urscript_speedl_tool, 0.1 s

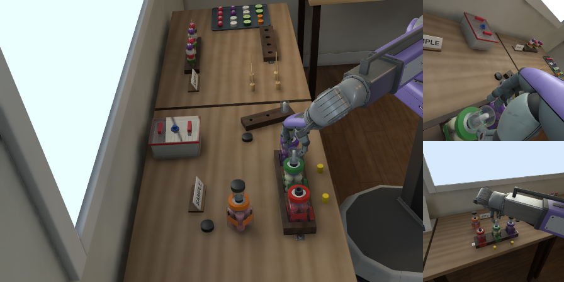R 157 892 1025, 0 100 1, -57 -1 82, 41, tips 15 19 122, 24 75 123, 7 75 123, -8 30 74, -18 30 65. Base. Camera 1071, -5 64 77, 100 9 0

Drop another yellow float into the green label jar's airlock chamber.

speedl(in_tool([-0.045, 0.002, -0.039, 0.00, 0.00, 0.13]), a=5)
rq_move(146)
set_thumb([-0.001, 0.010, 0.000])
set_index([0.000, 0.000, 0.000])
set_middle([0.000, 0.000, 0.000])
set_ring([0.002, 0.006, 0.013])
set_little([0.000, 0.000, 0.000])
set_base([0.000, 0.000, 0.00])
